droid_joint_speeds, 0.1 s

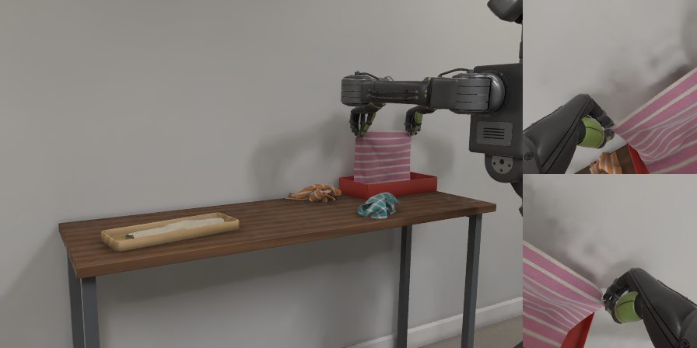R joints 89 40 -86 95 47 -67 63, 630 -166 230, 22 0 -98, 98 -1 22, 0, tips 15 46 121, 21 56 125, 5 52 123, -13 52 122, -28 53 109. L joints 92 29 -89 92 45 -72 71, 627 89 240, 23 0 -97, -97 -2 -23, 0, tips 8 -41 124, 18 -46 124, 5 -53 128, -13 -47 122, -28 -49 110. Torso joints 405. Base. Camera -851 1285 376, 88 -45 -16, -46 -89 0

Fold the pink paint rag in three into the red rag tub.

[-0.10, -0.08, -0.03, -0.18, -0.10, 0.15, 0.00, 1.00, 0.000, 0.000, 0.000, 0.000, 0.000, 0.000, 0.000, 0.000, 0.000, 0.000, 0.000, 0.000, 0.000, 0.000, 0.000, -0.10, -0.07, -0.02, -0.18, -0.11, 0.12, -0.04, 1.00, 0.000, 0.000, 0.000, 0.000, 0.000, 0.000, 0.000, 0.000, 0.000, 0.000, 0.000, 0.000, 0.000, 0.000, 0.000, 0.007, 0.000, 0.000, 0.00]
